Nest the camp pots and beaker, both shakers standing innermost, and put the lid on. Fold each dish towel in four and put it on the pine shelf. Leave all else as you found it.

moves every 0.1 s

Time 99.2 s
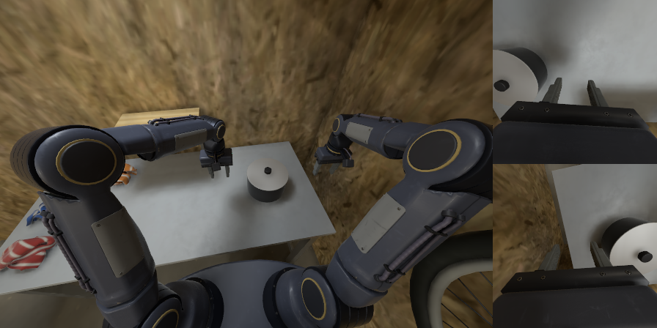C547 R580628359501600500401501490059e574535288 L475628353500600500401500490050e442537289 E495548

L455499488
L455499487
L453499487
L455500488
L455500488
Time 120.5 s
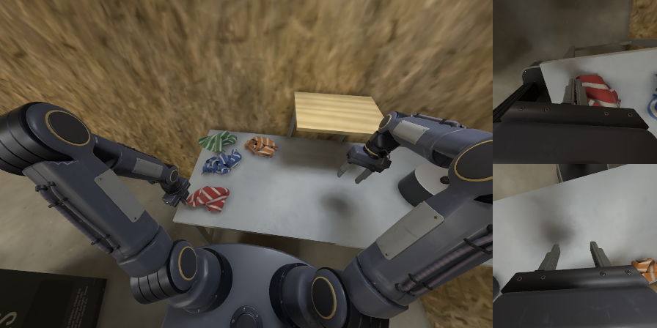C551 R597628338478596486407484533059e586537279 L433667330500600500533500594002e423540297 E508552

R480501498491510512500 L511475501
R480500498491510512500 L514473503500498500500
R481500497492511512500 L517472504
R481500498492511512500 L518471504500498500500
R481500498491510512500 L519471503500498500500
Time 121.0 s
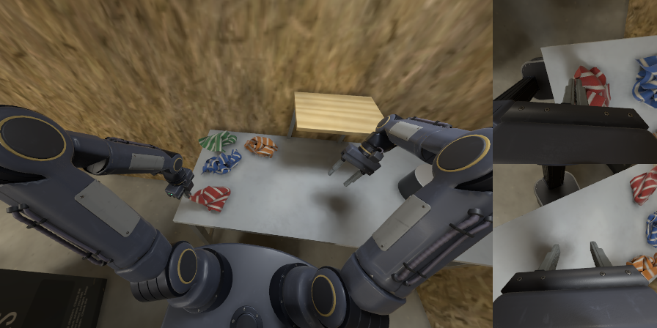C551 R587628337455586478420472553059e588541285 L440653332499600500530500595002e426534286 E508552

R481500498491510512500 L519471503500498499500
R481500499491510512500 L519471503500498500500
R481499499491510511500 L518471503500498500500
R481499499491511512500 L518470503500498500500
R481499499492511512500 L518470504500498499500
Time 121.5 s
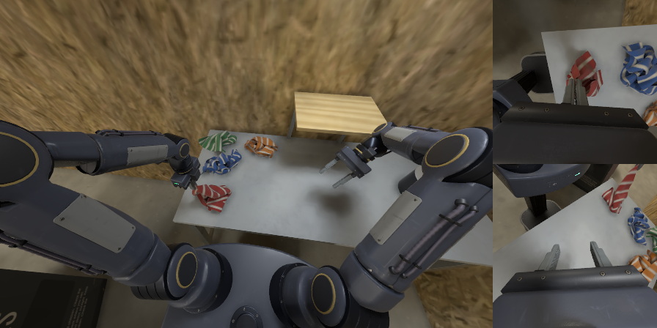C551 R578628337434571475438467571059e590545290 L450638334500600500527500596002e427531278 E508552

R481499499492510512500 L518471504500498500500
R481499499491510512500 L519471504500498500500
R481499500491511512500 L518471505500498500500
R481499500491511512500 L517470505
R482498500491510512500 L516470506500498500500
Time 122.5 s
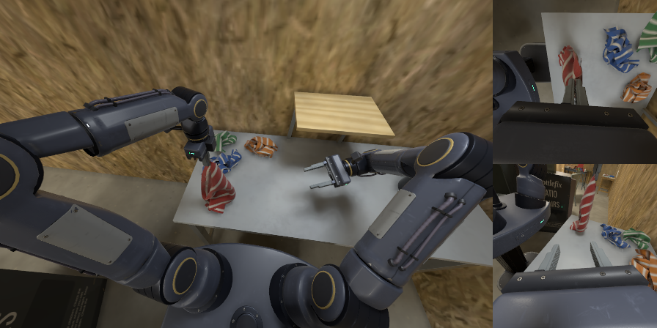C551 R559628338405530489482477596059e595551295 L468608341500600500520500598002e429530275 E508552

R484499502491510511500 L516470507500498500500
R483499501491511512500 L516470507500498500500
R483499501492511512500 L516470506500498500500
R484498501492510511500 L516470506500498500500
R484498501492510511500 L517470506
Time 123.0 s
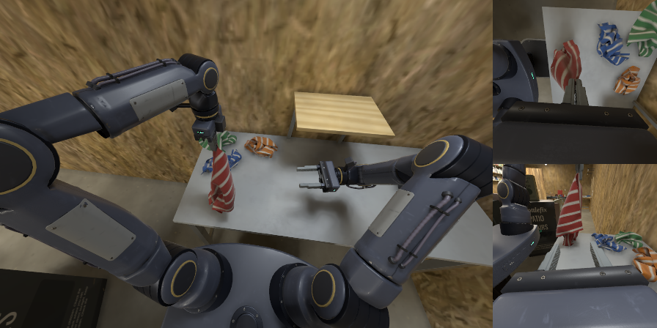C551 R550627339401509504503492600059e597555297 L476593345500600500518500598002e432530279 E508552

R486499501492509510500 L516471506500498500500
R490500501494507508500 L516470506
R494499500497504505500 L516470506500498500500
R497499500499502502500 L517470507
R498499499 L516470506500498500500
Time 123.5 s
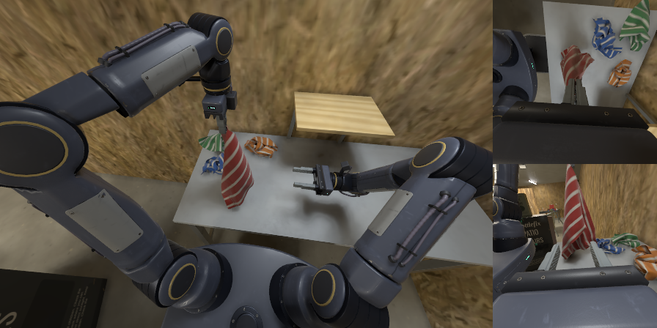C551 R547627339401500512512500599059e599557298 L485577349500600500515500599002e437531286 E508552

L515472506
R499499499500500500500 L513475505500498500500
R500499499 L510481504
L506488502
L502494500
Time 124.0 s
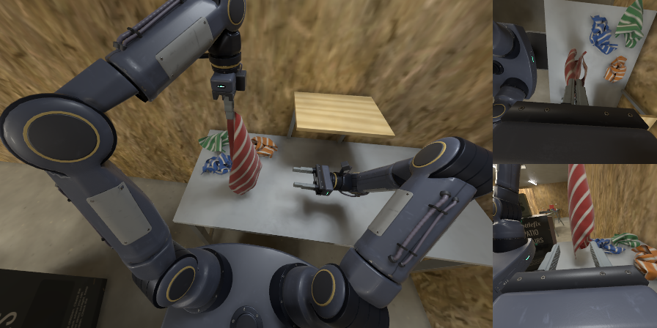C551 R547627339401500513513500599059e599557298 L490568351499600500513500599002e443532293 E508552

hold
hold
hold
hold
hold
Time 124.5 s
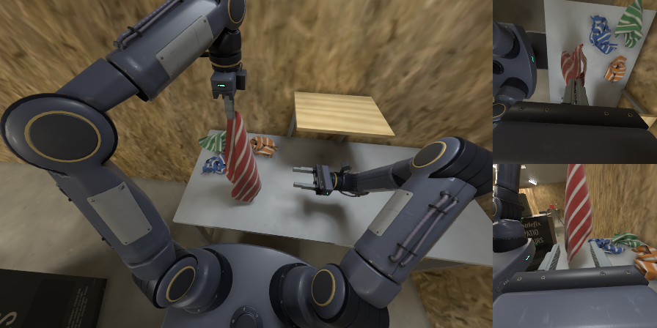C551 R547627339401500512512500599059e599557298 L490568351500600500513500599002e443532293 E508552

hold
hold
hold
hold
hold
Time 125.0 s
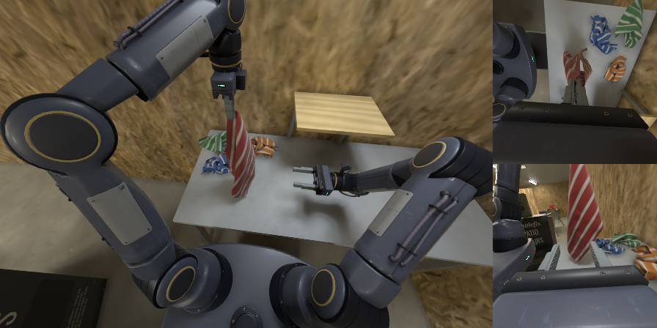C551 R547627339401500512512500599059e599557298 L490568351500600500513500599002e443532293 E508552

hold
hold
hold
hold
hold
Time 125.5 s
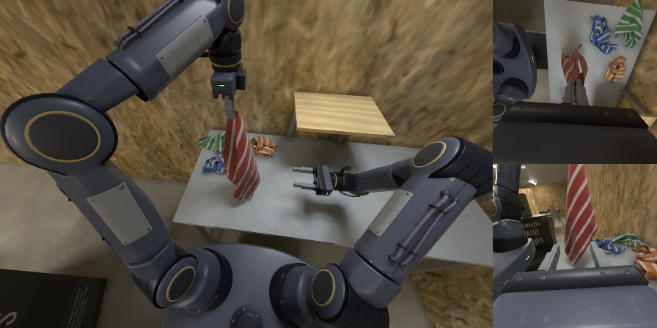C551 R547627339401500512512500599059e599557298 L490568351500600500513500599002e443532293 E508552

hold
hold
hold
hold
hold
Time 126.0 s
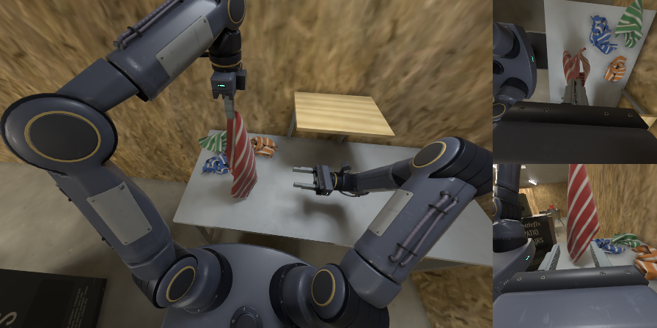C551 R547627339401500512512500599059e599557298 L490568351500600500513500599002e443532293 E508552

hold
hold
hold
hold
hold
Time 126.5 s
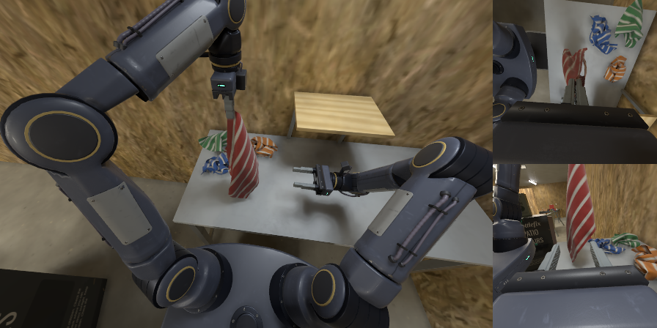C551 R547627339401500512512500599059e599557298 L490568351500600500513500599002e443532293 E508552

hold
hold
hold
hold
hold
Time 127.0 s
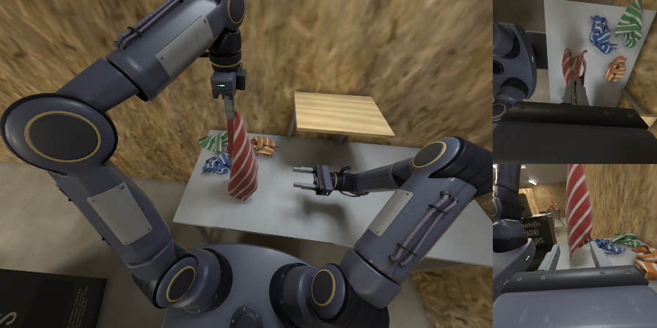C551 R547627339401500512512500599059e599557298 L490568351500600500513500599002e443532293 E508552

hold
hold
hold
hold
hold
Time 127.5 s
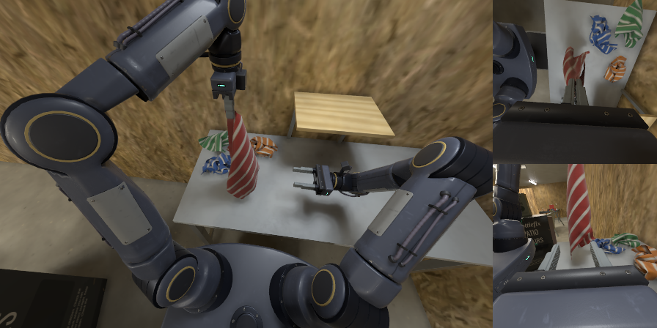C551 R547627339401500512512500599059e599557298 L490568351500600500513500599002e443532293 E508552

hold
hold
hold
hold
hold
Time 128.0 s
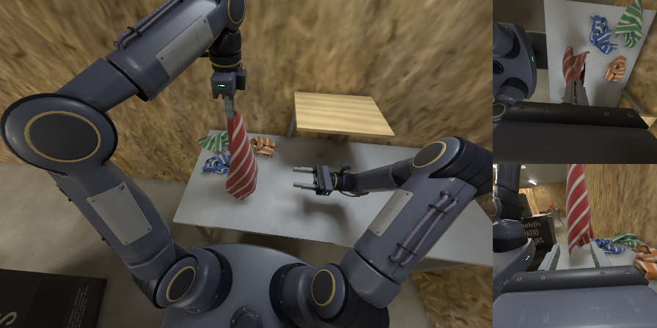C551 R547627339401500512512500599059e599557298 L490568351500600500513500599002e443532293 E508552

hold
hold
hold
hold
hold
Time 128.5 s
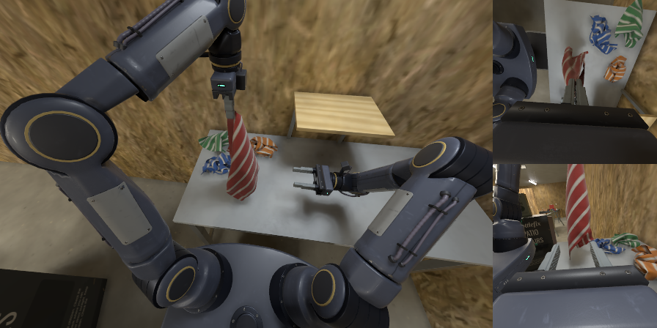C551 R547627339401500512512500599059e599557298 L490568351500600500513500599002e443532293 E508552

hold
hold
hold
hold
hold
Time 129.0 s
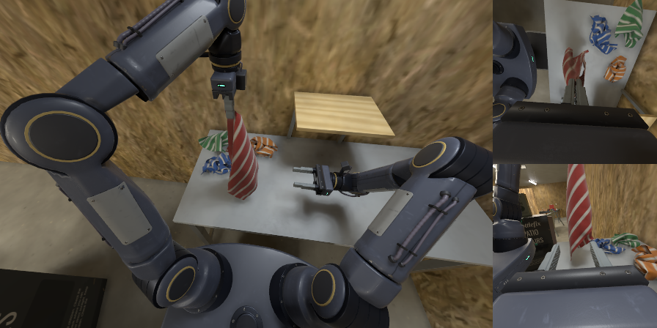C551 R547627339401500512512500599059e599557298 L490568351500600500513500599002e443532293 E508552

hold
hold
hold
hold
hold
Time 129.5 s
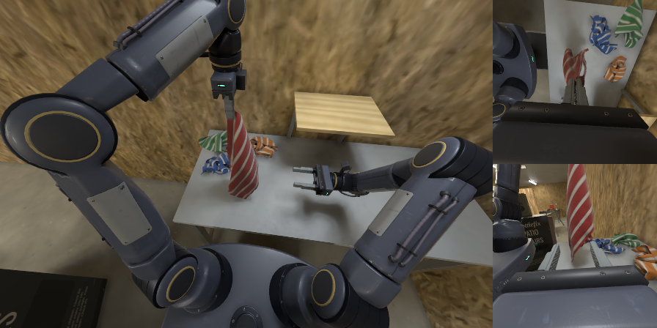C551 R547627339401500512512500599059e599557298 L490568351500600500513500599002e443532293 E508552

hold
hold
hold
hold
hold
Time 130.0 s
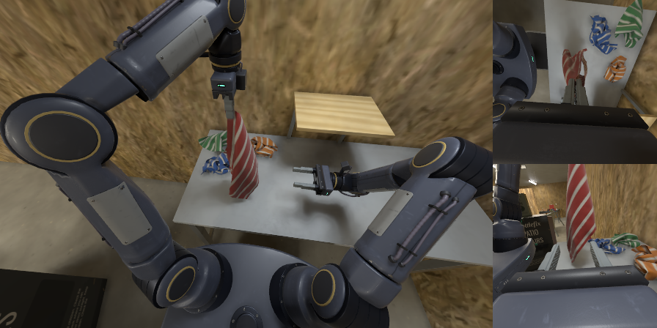C551 R547627339401500512512500599059e599557298 L490568351500600500513500599002e443532293 E508552

hold
hold
hold
hold
hold
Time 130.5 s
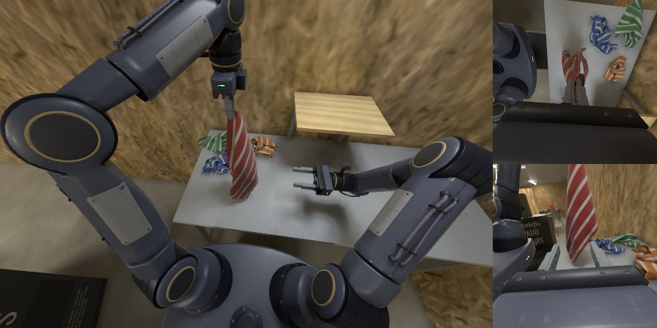C551 R547627339401500512512500599059e599557298 L490568351500600500513500599002e443532293 E508552

hold
hold
hold
hold
hold
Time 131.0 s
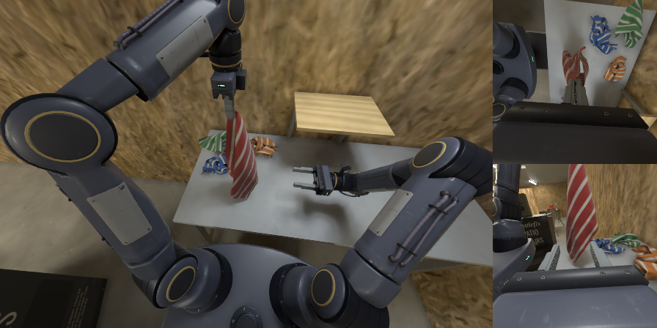C551 R547627339401500512512500599059e599557298 L490568351500600500513500599002e443532293 E508552

hold
hold
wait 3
L499499498500497499500
L499499498499493498500
L498499498497487498500
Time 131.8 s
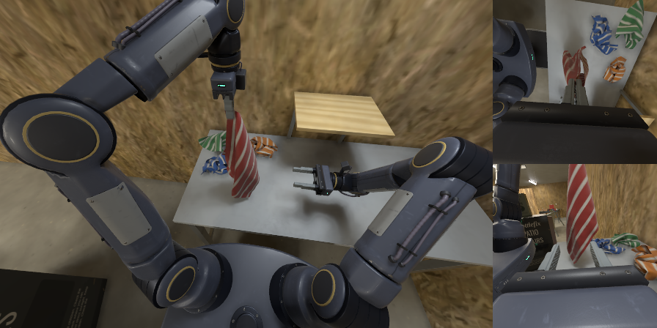C551 R547627339401500512512500599059e599557298 L490567351501600499509501600002e443532293 E508552

L499499499496483497500
L499499499496481497500
L499499498496481497500
L499499498496481497500
L499499498496481496500
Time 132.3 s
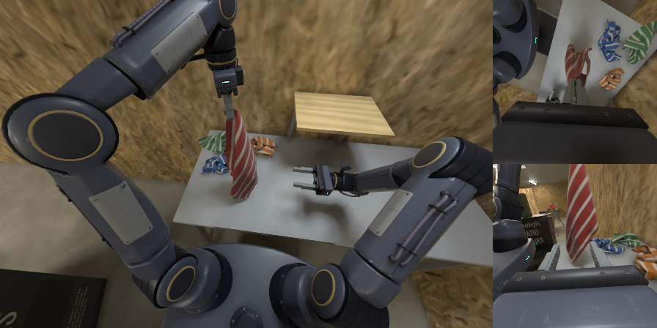C551 R547627339401500512512500599059e599557298 L490567351507600494477508597002e443532293 E508552

L499499498496481496500
L499499498496481497500
L499498499496481497500
L500498499496481496500
L500498499496481496500
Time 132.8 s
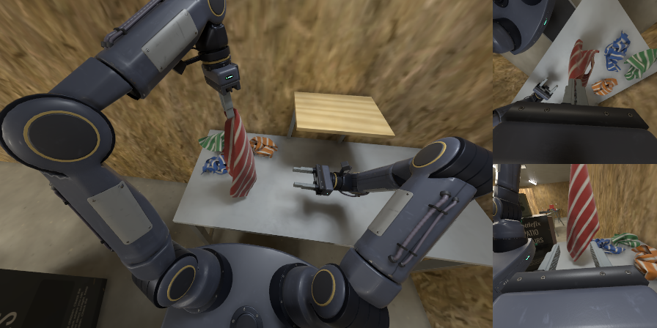C551 R547627339401500512512500599059e599557298 L490567351516598490447517583002e441532292 E508552

L499499499496481497500
L499499499496480497500
L500499499496481496500
L500499499496481496500
L499498499496481497500
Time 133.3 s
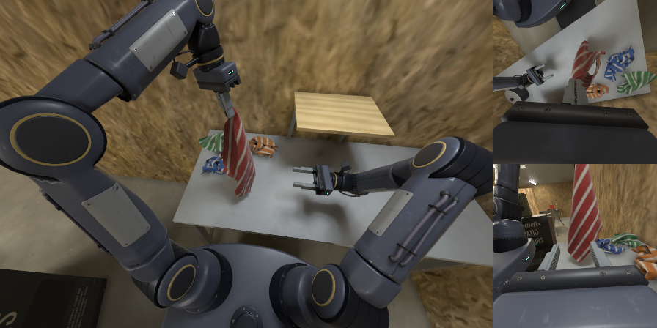C551 R547627339401500512512500599059e599557298 L490567351525596490424526559002e439531290 E508552

L499498500496481497500
L499499500496481497500
L500499500496481496500
L500498499496481496500
L499498499495481497500
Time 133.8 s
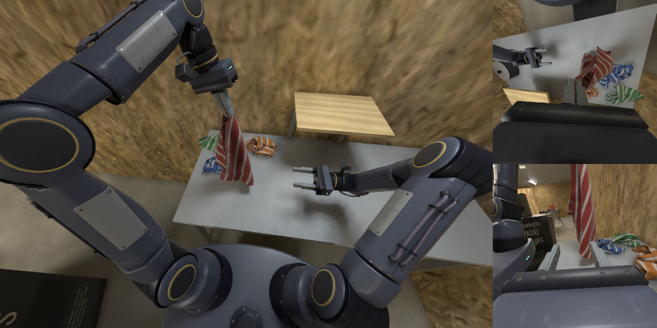C551 R547627339401500512512500599059e599557298 L490566351533594493411534531002e437530286 E508552

L499499499494482497500
L499499500493483497500
L499499499491483497500
L499499499489484497500
L500499499488484496500
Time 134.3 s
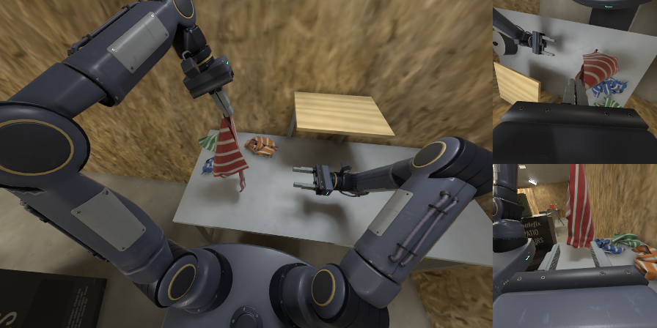C551 R547627339401500512512500599059e599557298 L490566351541591492409541494002e437530285 E508552

L500499499488485496500
L500499499488484497500
L500499499488484497500
L500499499488484497500
L499499499488485496500
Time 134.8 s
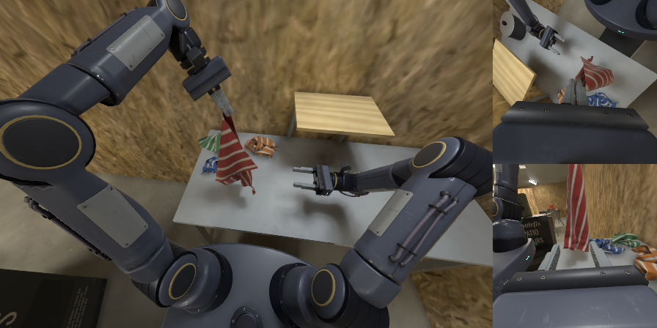C551 R547627339401500512512500599059e599557298 L490566351549586485417541461002e437531287 E508552

L499499500488485496500
L500499500488485497500
L500499500488484497500
L500498500488484497500
L499498500489484497500
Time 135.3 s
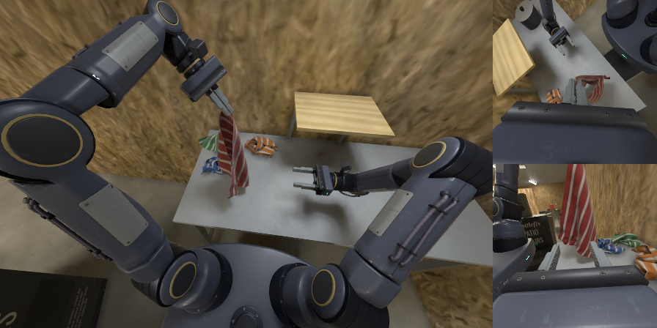C551 R547627339401500512512500599059e599557298 L490565352559579483435534432002e436531287 E508552

L500499500489485497500
L500499500488485496500
L500499500488484496500
L499498500488484497500
L500498500488484497500
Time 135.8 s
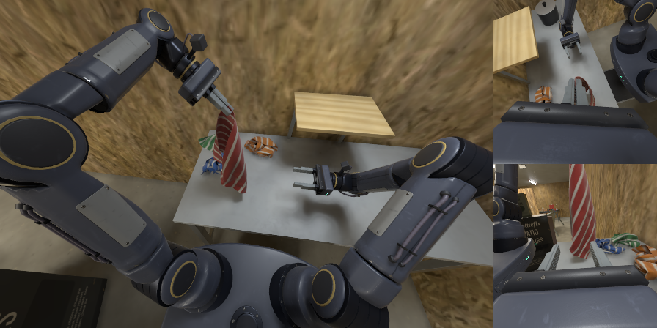C551 R547627339401500512512500599059e599557298 L490565353568572484458521412002e434531285 E508552

L500499501488484497500
L500499501489484497500
L499499501489485497500
L499498501491488497500
L499499500493491498500
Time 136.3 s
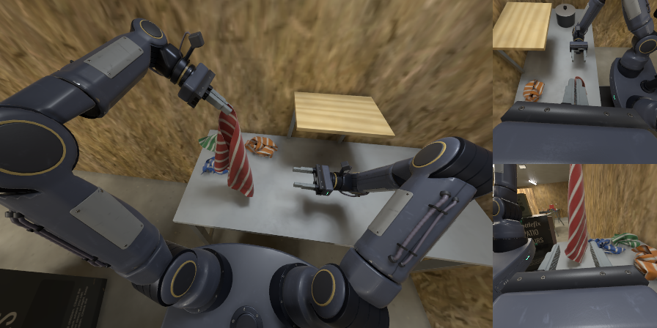C551 R547627339401500512512500599059e599557298 L490565354575565490483503401002e433530282 E508552

hold
L500499499499498500500
hold
hold
hold
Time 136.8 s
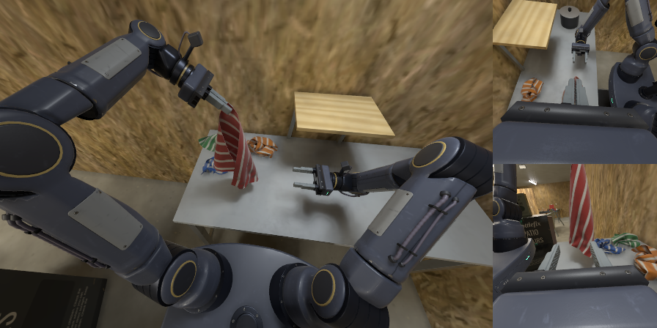C551 R547627339401500512512500599059e599557298 L490565354576564491488501401002e433530282 E508552

hold
hold
hold
hold
hold
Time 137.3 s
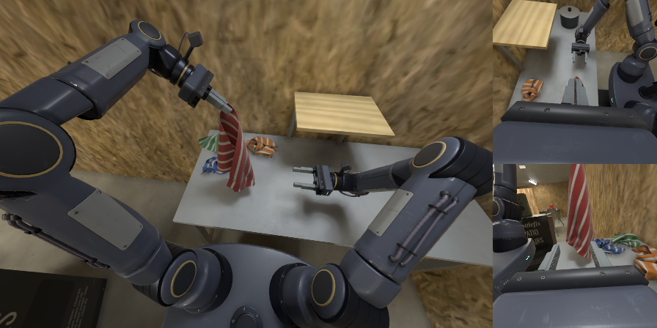C551 R547627339401500512512500599059e599557298 L490565354576564491488501401002e433530282 E508552

hold
hold
hold
hold
hold
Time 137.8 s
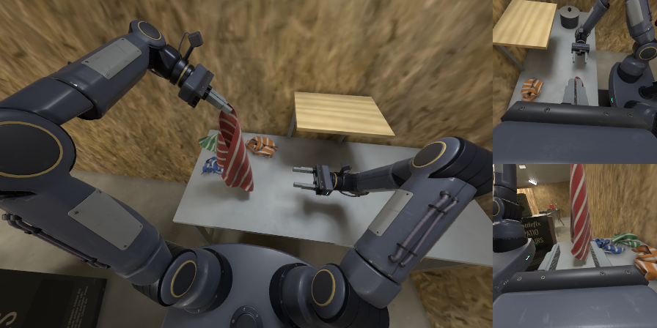C551 R547627339401500512512500599059e599557298 L490565354576564491488501401002e433530282 E508552

hold
hold
hold
hold
hold
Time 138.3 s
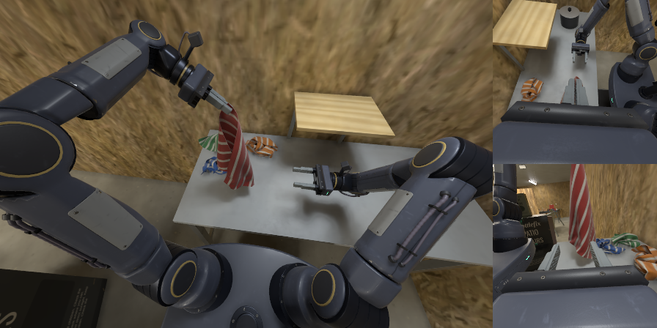C551 R547627339401500512512500599059e599557298 L490565354576564491488501401002e433530282 E508552

hold
hold
hold
hold
hold
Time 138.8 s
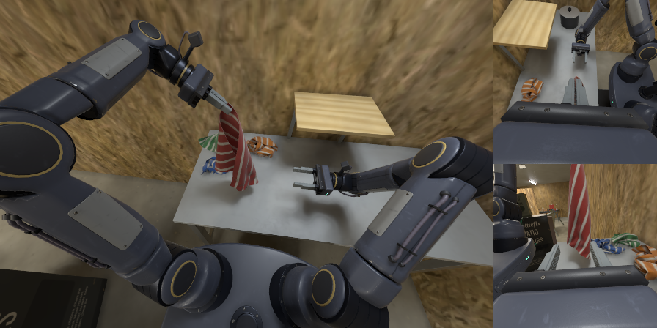C551 R547627339401500512512500599059e599557298 L490565354576564491488501401002e433530282 E508552

hold
hold
hold
hold
hold
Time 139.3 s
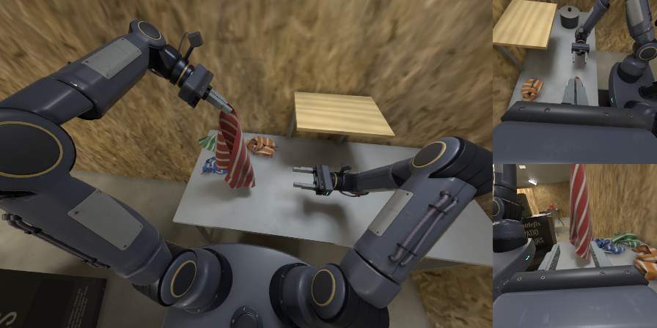C551 R547627339401500512512500599059e599557298 L490565354576564491488501401002e433530282 E508552

hold
hold
hold
hold
hold
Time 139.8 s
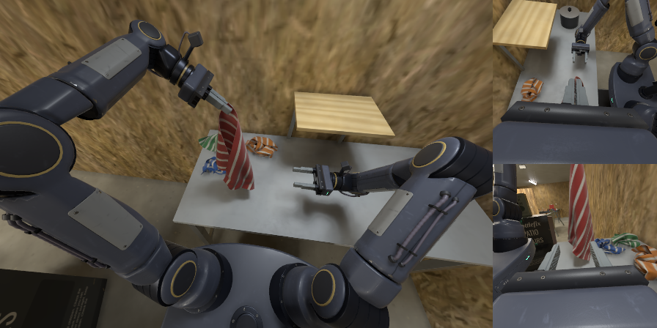C551 R547627339401500512512500599059e599557298 L490565354576564491488501401002e433530282 E508552

hold
hold
hold
hold
hold
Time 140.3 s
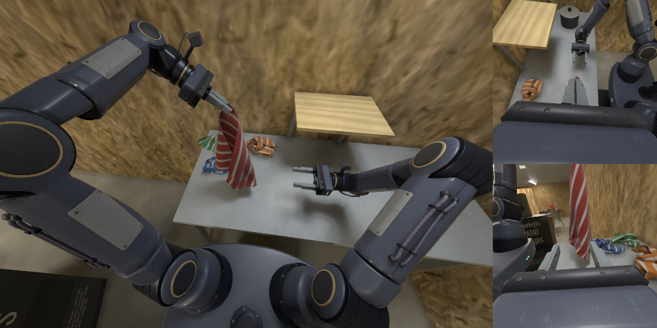C551 R547627339401500512512500599059e599557298 L490565354576564491488501401002e433530282 E508552

hold
hold
hold
hold
hold
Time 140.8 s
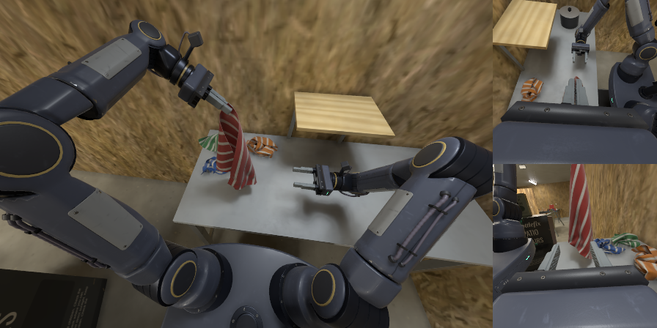C551 R547627339401500512512500599059e599557298 L490565354576564491488501401002e433530282 E508552

hold
hold
hold
hold
hold
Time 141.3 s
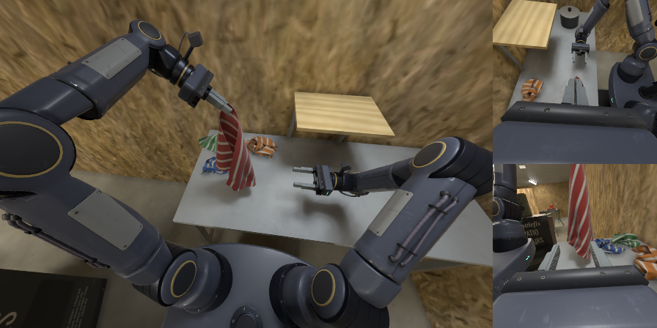C551 R547627339401500512512500599059e599557298 L490565354576564491488501401002e433530282 E508552

hold
hold
hold
hold
hold
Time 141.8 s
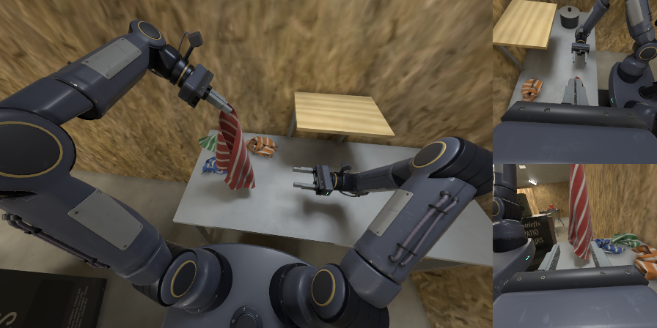C551 R547627339401500512512500599059e599557298 L490565354576564491488501401002e433530282 E508552

hold
hold
hold
hold
hold
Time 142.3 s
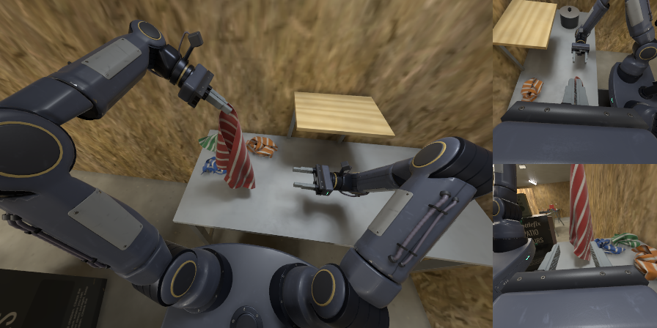C551 R547627339401500512512500599059e599557298 L490565354576564491488501401002e433530282 E508552

hold
hold
hold
hold
hold
